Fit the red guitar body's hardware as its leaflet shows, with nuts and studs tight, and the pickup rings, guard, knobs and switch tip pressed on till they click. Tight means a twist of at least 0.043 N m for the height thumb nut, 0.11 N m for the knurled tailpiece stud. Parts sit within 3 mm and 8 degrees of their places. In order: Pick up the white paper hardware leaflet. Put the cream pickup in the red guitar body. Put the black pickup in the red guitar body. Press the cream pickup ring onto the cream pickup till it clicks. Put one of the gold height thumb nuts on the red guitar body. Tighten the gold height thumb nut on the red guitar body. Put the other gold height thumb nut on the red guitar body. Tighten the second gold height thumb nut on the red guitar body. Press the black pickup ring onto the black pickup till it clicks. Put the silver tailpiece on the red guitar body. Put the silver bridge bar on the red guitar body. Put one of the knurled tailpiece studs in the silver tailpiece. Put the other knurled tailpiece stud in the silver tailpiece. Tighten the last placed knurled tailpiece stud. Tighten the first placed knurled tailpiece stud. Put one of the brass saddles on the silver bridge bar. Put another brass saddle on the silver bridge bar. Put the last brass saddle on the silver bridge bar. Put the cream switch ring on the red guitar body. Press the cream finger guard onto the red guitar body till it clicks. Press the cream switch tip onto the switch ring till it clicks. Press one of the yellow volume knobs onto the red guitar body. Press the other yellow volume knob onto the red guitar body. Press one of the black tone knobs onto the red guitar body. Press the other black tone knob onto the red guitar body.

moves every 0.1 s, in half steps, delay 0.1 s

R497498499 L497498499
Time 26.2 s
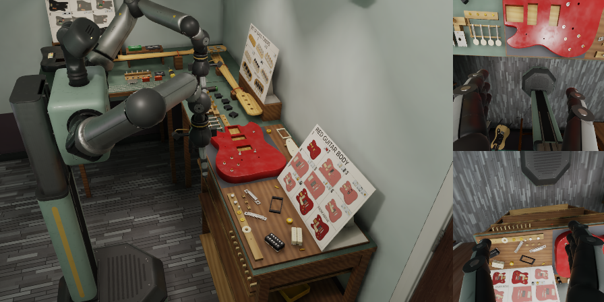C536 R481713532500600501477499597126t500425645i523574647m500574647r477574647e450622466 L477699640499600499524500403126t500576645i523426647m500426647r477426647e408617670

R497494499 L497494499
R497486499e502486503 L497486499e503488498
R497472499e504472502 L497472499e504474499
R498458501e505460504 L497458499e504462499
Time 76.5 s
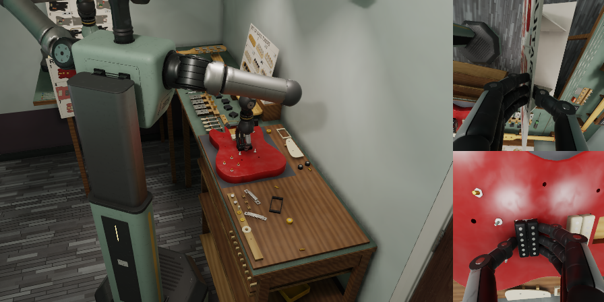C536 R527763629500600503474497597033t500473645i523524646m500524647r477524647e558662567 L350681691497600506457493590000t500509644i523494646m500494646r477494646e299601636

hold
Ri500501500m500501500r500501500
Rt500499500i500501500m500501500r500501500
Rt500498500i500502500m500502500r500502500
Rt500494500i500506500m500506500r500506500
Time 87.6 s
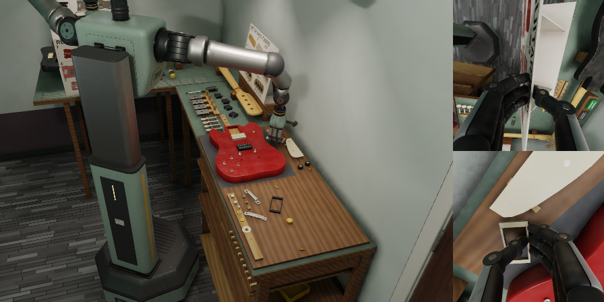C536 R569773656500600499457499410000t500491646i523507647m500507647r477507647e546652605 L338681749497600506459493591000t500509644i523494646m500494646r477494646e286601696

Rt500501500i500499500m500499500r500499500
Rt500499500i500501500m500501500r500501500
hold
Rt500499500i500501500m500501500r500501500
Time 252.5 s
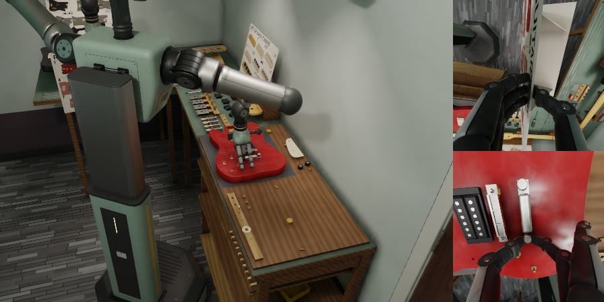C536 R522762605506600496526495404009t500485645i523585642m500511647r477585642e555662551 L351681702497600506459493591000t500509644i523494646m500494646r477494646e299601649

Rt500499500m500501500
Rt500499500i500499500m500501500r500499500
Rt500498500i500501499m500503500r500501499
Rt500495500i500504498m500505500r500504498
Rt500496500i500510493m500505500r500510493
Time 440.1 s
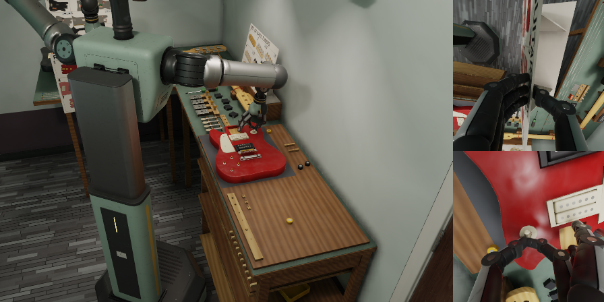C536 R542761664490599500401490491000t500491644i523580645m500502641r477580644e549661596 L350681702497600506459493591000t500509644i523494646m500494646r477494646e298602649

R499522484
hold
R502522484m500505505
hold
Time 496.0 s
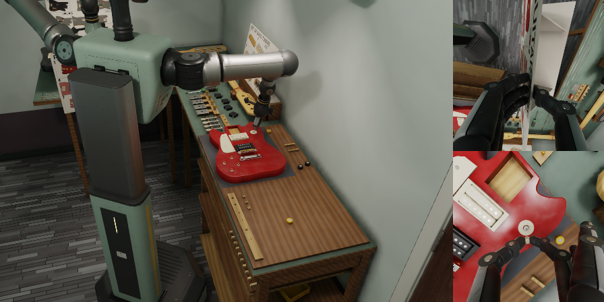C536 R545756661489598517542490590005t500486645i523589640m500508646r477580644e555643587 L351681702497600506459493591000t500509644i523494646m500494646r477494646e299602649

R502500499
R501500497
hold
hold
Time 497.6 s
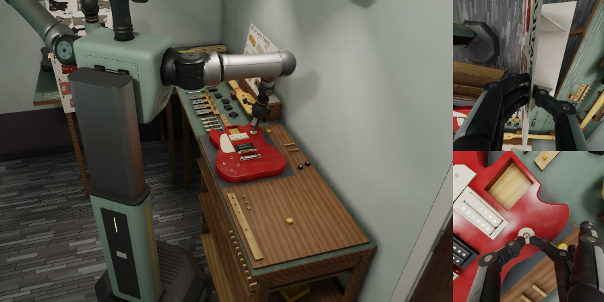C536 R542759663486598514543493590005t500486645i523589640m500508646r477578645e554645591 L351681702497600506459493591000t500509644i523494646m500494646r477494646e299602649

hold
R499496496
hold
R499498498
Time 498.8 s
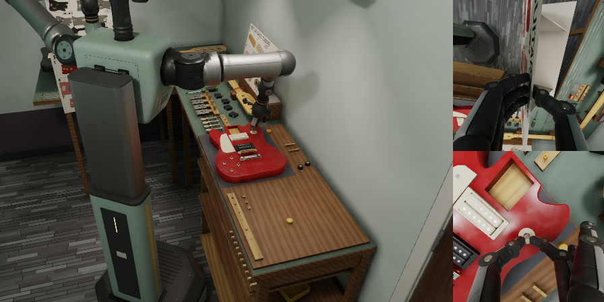C536 R542759663485598514543494590005t500486645i523589640m500508646r477578645e554645591 L351681702497600506459493591000t500509644i523494646m500494646r477494646e299602649

hold
R498500497
R498502497
R499504498
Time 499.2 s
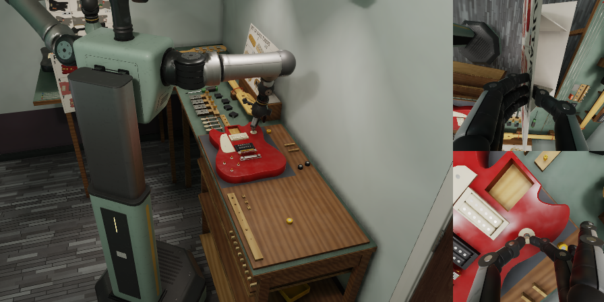C536 R542759663485598514543494590005t500486644i523589640m500508646r477578645e554645591 L351681702497600506459493591000t500509644i523494646m500494646r477494646e299602649

R499504498
R501498497
hold
R499498498
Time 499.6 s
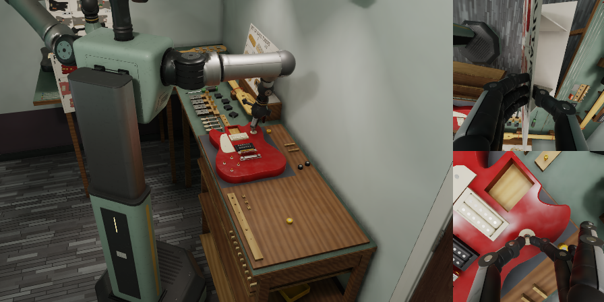C536 R542759663485598514543494590005t500486644i523589640m500508646r477578645e554645591 L351681702497600506459493591000t500509644i523494646m500494646r477494646e299602649

hold
hold
hold
hold
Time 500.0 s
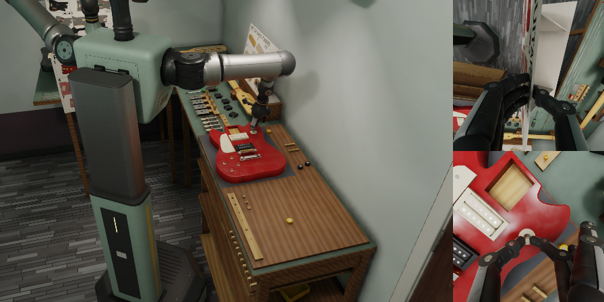C536 R542759663485598514543494590005t500486644i523589640m500508646r477578645e554645591 L351681702497600506459493591000t500509644i523494646m500494646r477494646e299602649

hold
R501498497
R501500497
R501502497
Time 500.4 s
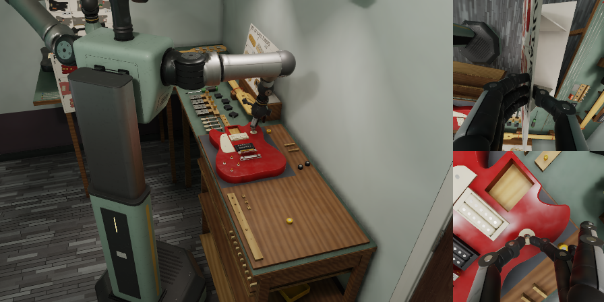C536 R542759663485598514543494590005t500486644i523589640m500508646r477578645e554645591 L351681702497600506459493591000t500509644i523494646m500494646r477494646e299602649

R501502497
R501504497
hold
R501498497
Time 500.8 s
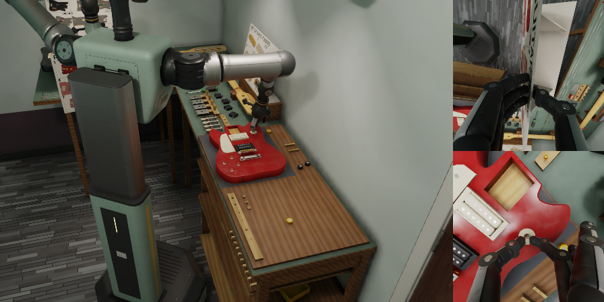C536 R542760663485598514543494590005t500486644i523589640m500508646r477578645e554645591 L351681702497600506459493591000t500509644i523494646m500494646r477494646e299602649

hold
hold
hold
hold
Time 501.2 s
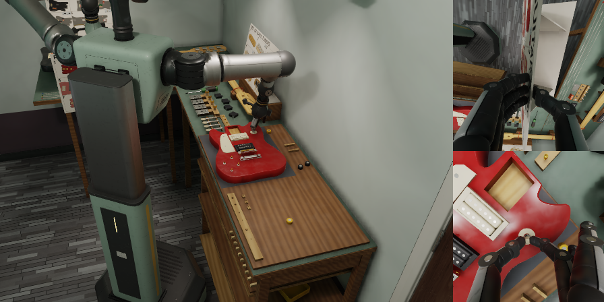C536 R542759663485598514543494590005t500486644i523589640m500508646r477578645e554645591 L351681702497600506459493591000t500509644i523494646m500494646r477494646e299602649

hold
R499500498
R499502498
hold
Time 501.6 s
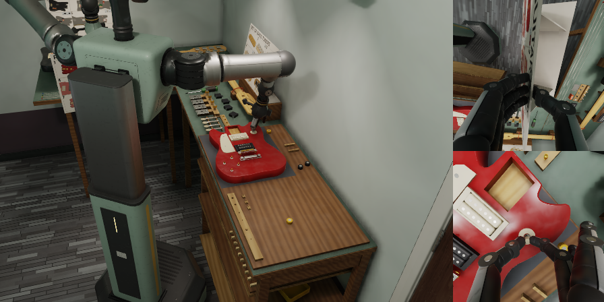C536 R542759663485598514543494590005t500486644i523589640m500508646r477578645e554645591 L351681702497600506459493591000t500509644i523494646m500494646r477494646e299602649

R501504497
hold
hold
R501500497
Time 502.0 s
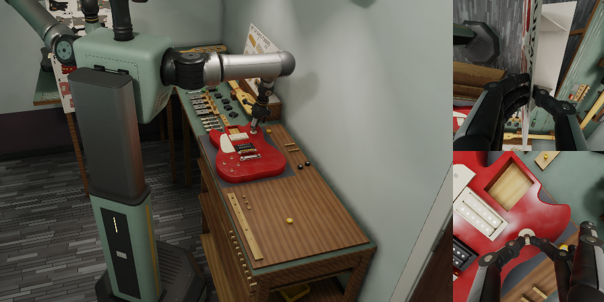C536 R542760663485598514543494590004t500486644i523589640m500508646r477578645e554646591 L350681702497600506459493591000t500509644i523494646m500494646r477494646e299602649

R501498497
hold
R502500496
R501500497m500490496
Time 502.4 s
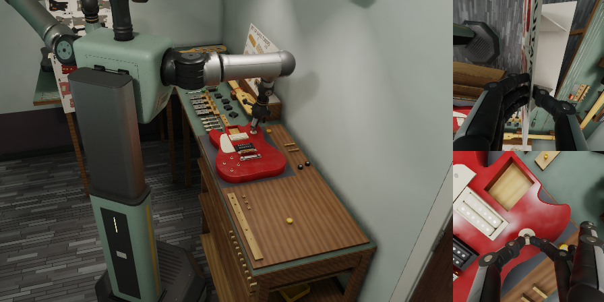C536 R542760663485598514543494590004t500486644i523589640m500508646r477578645e554645591 L351681702497600506459493591000t500509644i523494646m500494646r477494646e299602649

hold
hold
R497500499
hold
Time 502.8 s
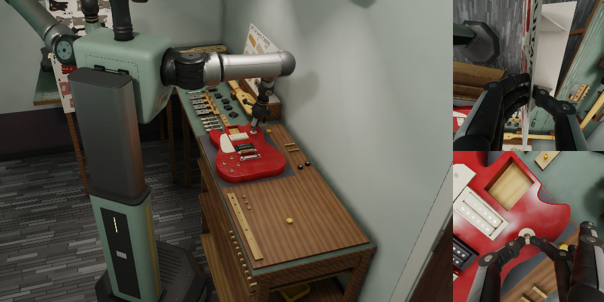C536 R542760663485598514543494590005t500486644i523589640m500508646r477578645e554645591 L351681702497600506459493591000t500509644i523494646m500494646r477494646e299602649

R498502497
R499502496
R501502494
hold
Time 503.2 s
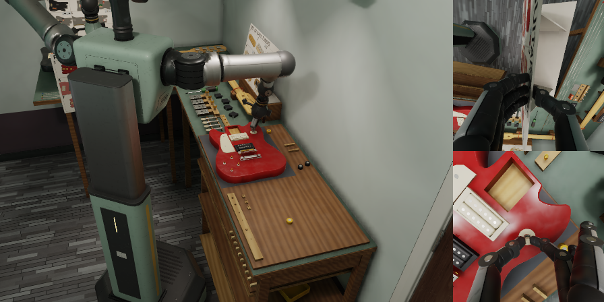C536 R542760663485598514543494590005t500486644i523589640m500508646r477578645e554646591 L351681702497600506459493591000t500509644i523494646m500494646r477494646e299602649

R502502496
hold
R499502498
hold
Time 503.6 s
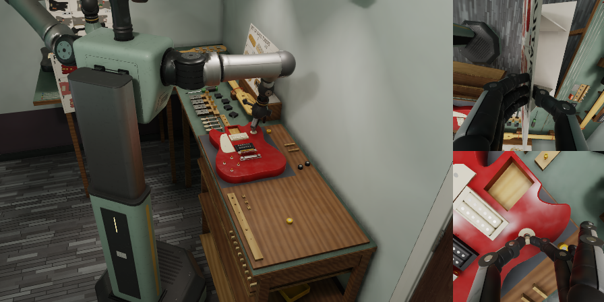C536 R542760663485598514543494590004t500487644i523589640m500508646r477578645e554646591 L351681702497600506459493591000t500509644i523494646m500494646r477494646e299602649

hold
hold
Rt500511495i500501499m500484493r500502499
R502500496t500516492m500477488
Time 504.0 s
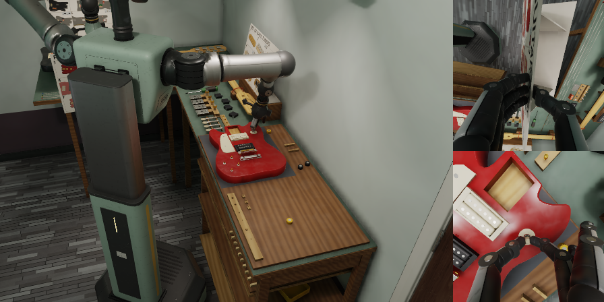C536 R542760663485598514543494590004t500487644i523589640m500508646r477578645e554646591 L351681702497600506459493591000t500509644i523494646m500494646r477494646e299602649

Ri500499500r500501500
Ri500496502r500499500
Rt500515493i500495503
Ri500494503m500476487
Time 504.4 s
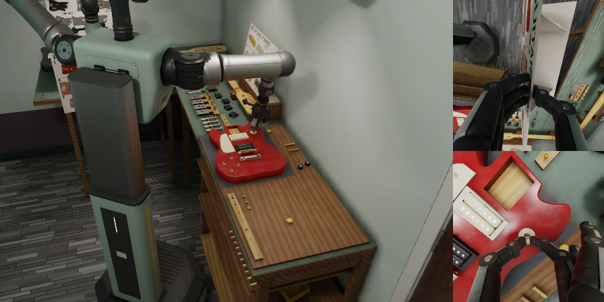C536 R542760663485598514543494590003t500488644i523587641m500508646r477579645e554646591 L351681702497600506459493591000t500509644i523494646m500494646r477494646e299602649

hold
hold
R499502496i500496502
hold
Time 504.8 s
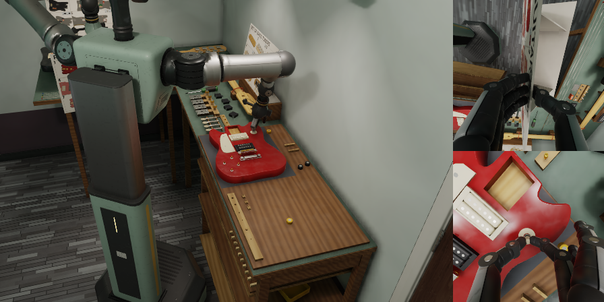C536 R542760663485598514543494590003t500488644i523581644m500508646r477578645e554646591 L351681702497600506459493591000t500509644i523494646m500494646r477494646e299602649

R499504496
hold
R499506496
hold
R499506496500500500500
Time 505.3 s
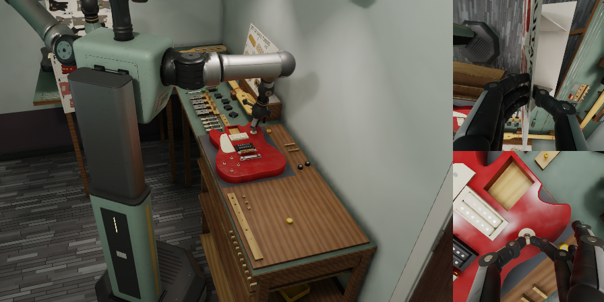C536 R542760663485598514543494590003t500488644i523579645m500508646r477578645e554646591 L350681702497600506459493591000t500509644i523494646m500494646r477494646e299602649

hold
hold
hold
R499506496t500519491m500470482
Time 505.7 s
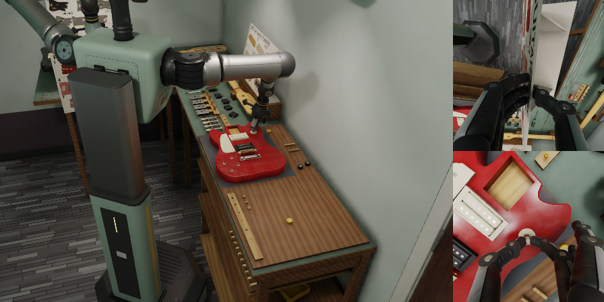C536 R542760663485598514543493590003t500488643i523578645m500508646r477578645e554646591 L350681702497600506459493591000t500509644i523494646m500494646r477494646e299602649

R499508496t500520490m500468481 Li500513494m500514493r500515492
R499510496i500499500
R499512496m500468480
R501514497
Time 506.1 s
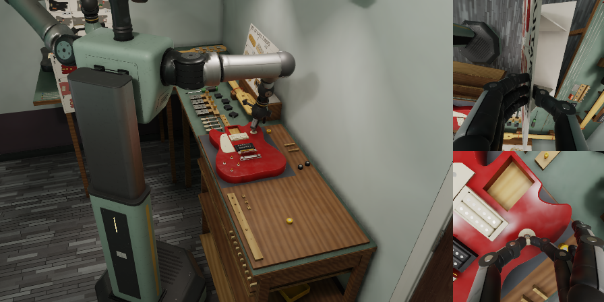C536 R542761663485598514543493590003t500488643i523578645m500508646r477578645e554646591 L350681702497600506459493591000t500509644i523494646m500494646r477494645e299602649

R501514497500500500500
R501510497
hold
hold
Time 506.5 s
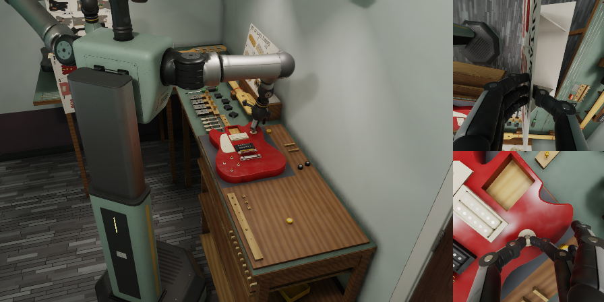C536 R542762663485598514543493590003t500488643i523577645m500508646r477578645e554647591 L350681702497600506459493591000t500509644i523493646m500494646r477494645e299602649

hold
R502500499
hold
hold
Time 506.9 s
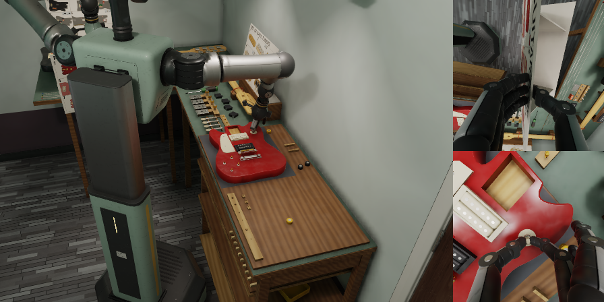C536 R542761663485598514543493590003t500488643i523577645m500508646r477578645e554647591 L350681702497600506459493591000t500509644i523493646m500494646r477494645e299602649

hold
R501498497
hold
hold
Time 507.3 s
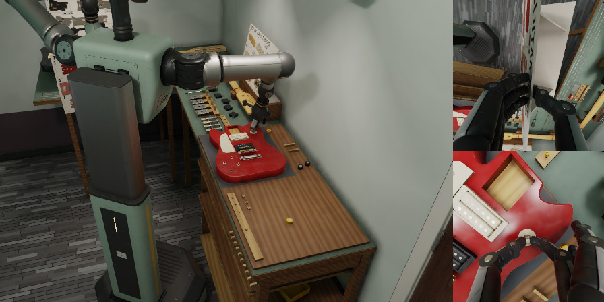C536 R542761663485598514543494590003t500488643i523577645m500508646r477578645e554647591 L351681702497600506459493591000t500509644i523493646m500494646r477494645e299602649

hold
hold
R501502497t500510496m500483492
R501508497t500499500m500499500
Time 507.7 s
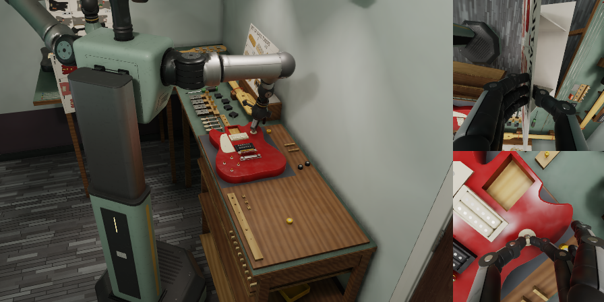C536 R542761663485598514543493590003t500488643i523577645m500508646r477578645e554647591 L351681702497600506459493591000t500509644i523493646m500494646r477494645e299602649

R499510498m500501500
hold
R499506498t500499500
Ri500502499m500500499r500502499
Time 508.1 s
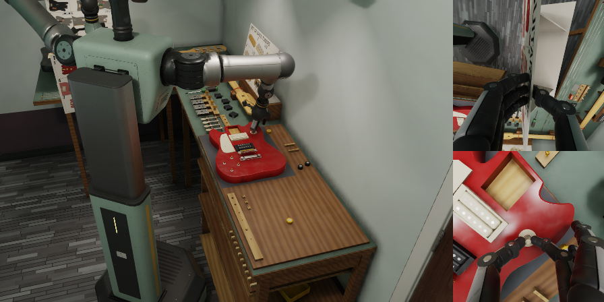C536 R542762663485598514543493590007t500486643i523577645m500511647r477578645e554647591 L350681702497600506459493591000t500509644i523493646m500494646r477494645e299602649

Rt500494501i500503499m500505500r500503499
Rt500488501i500513493m500512500r500513493
Rt500482501i500516491m500515500r500517490
Rt500480502i500515490m500510500r500516490
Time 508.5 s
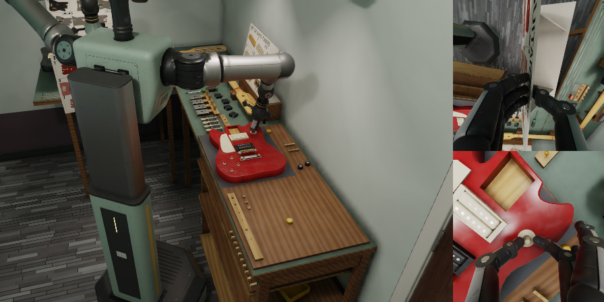C536 R542762663485598514543493590018t500483643i523585641m500518646r477586641e554647592 L351681702497600506459493591000t500509644i523493646m500494646r477494645e299602649

Ri500512491r500512492
Rt500487502i500509493r500507494
Rt500489502r500504496
hold
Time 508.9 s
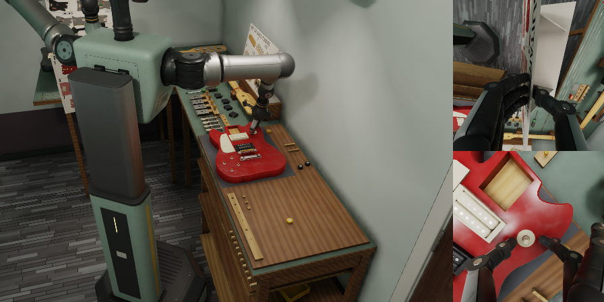C536 R542762663485598514543493590036t500472644i523599632m500525646r477600632e554647592 L351681702497600506459493591000t500509644i523493646m500494646r477494645e299602649

R498498494i500501499 Li500514493r500514493
R498490494t500492502
R499476496r500501500
R499464498t500504500
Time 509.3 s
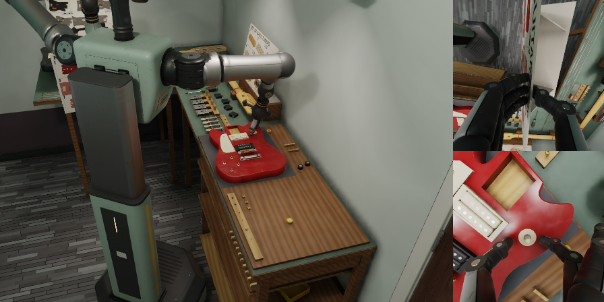C536 R542761663485598514543494590044t500464645i523602629m500525646r477602629e554647591 L351681702497600506459493591000t500509644i523493646m500494646r477494645e299602649

R512464507498488494500t500508499
R533474524493468486500t500509499
R549486542490450473500
R560494552490434466500t500504500
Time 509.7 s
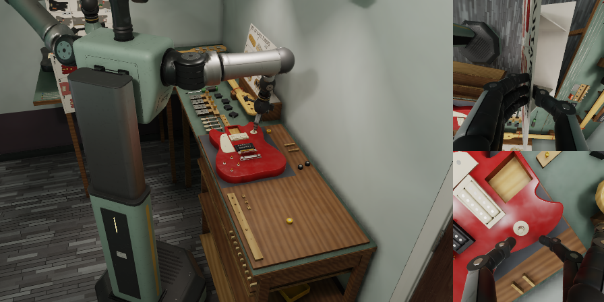C536 R547755666491599509527494596038t500470645i523602629m500525646r477603629e553643594 L351681702497600506459493591000t500509644i523493646m500494646r477494645e299602649

R561504549493432464500
R556516542499438465500e469522551
R542534528501454473500
R524556511
